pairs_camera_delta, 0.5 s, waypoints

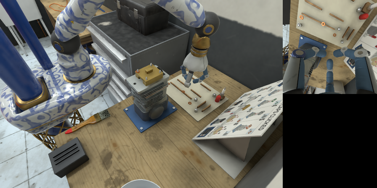R 211 -50 669, 2 67 74, 48 64 -60, 21, tips 0 -18 132, 16 9 133, -16 9 132. Base. Camera 622, -4 -68 -73

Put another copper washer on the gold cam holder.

position x=+32 y=+71 z=+81 rotation rx=-0.2 ry=+5.0 rz=+4.4 grip=-1 thumb thumb_x=+0 thumb_y=+1 thumb_z=+0 index index_x=-1 index_y=+0 index_z=+0 middle middle_x=+1 middle_y=-1 middle_z=+0 | base forward=+0 left=+0 turn_left=+0.0
